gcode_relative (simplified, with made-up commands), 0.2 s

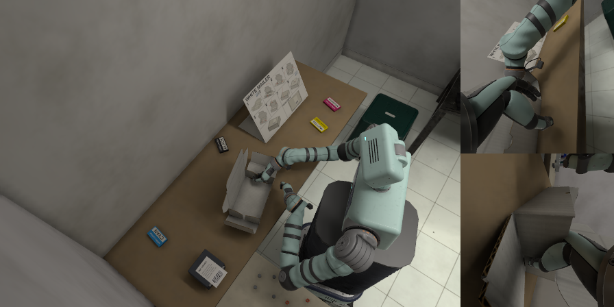R 503 -98 27, 73 3 -69, 6 99 11, 0, tips 12 35 104, 18 45 105, 4 47 105. L 341 -45 59, 21 -11 -97, -48 86 -20, 45, tips 13 -11 104, 17 -68 105, 3 -68 105. Base. Camera 260 633 1542, 24 -46 -86, -93 -36 -6

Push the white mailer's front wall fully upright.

T2 G91 G1 X-0.5 Y0.1 Z0.9 A0.0 B0.0 C0.0 S45.6
